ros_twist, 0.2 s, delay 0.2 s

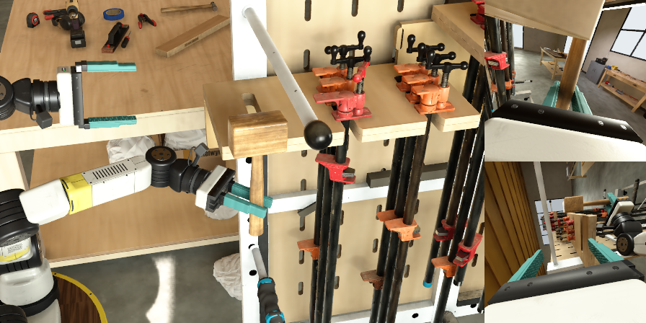R 436 -10 1608, 99 6 -12, -12 -14 -98, 105. L 694 -121 1350, 81 -56 -16, -56 -83 2, 28. Camera 451 -1191 2256, 15 80 -58, 98 -19 -2

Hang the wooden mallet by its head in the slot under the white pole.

right_twist: {linear: {x: 0.000, y: 0.000, z: 0.000}, angular: {x: 0.00, y: 0.00, z: 0.00}}
right_gripper: {position: 0.105}
left_twist: {linear: {x: 0.037, y: 0.010, z: -0.004}, angular: {x: 0.01, y: -0.01, z: 0.00}}
left_gripper: {position: 0.018}
